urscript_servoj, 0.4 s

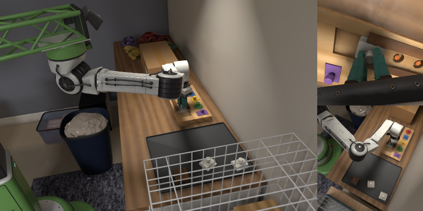R joints 44 86 -108 108 81 -75 56, 845 15 63, 0 0 -100, -17 98 0, 18. Torso joints 412. Base. Camera 213 -928 852, 38 73 -57, 86 -50 -7
servoj([0.7652, 1.5033, -1.8777, 1.8776, 1.4063, -1.3004, 0.9699])
rq_move(205)
set_torso([0.412])
set_base([0.000, 0.000, 0.0000])

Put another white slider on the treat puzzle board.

servoj([0.6276, 1.4857, -1.8536, 1.7823, 1.4213, -1.3116, 1.0114])
rq_move(254)
